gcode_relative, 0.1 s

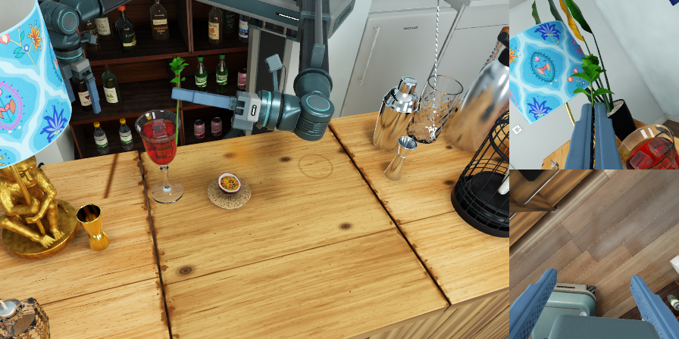R 794 -169 1016, 0 0 -100, 0 -100 0, 80. L 924 252 1283, 43 -89 13, -76 -44 -48, 1. Camera 1382 600 1688, -64 -27 -72, -46 89 7

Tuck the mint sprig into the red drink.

T2 G91 G1 X3.6 Y-6.5 Z6.1 A-3.0 B2.3 C1.4 S0.0
